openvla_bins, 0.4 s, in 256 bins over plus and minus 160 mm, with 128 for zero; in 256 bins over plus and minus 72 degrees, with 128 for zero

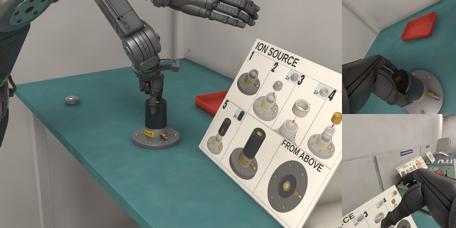R 108 -179 968, 67 38 64, 68 3 -74, 81, tips 13 -10 103, 18 89 104, 3 90 105, -11 90 102, -24 88 86. L -37 -23 1372, 0 93 37, -17 36 -92, 37, tips 12 -5 105, 12 -72 105, 5 -38 53, -9 -36 47, -18 -35 42. Base. Camera 575, 0 -93 -37

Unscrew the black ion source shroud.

128 128 128 128 128 128 255 128 128 128 128 128 128 128 128 128 128 128 128 128 128 128 128 128 128 128 204 157 137 129 132 128 128 125 128 128 130 133 128 129 132 128 130 132 128 128 128
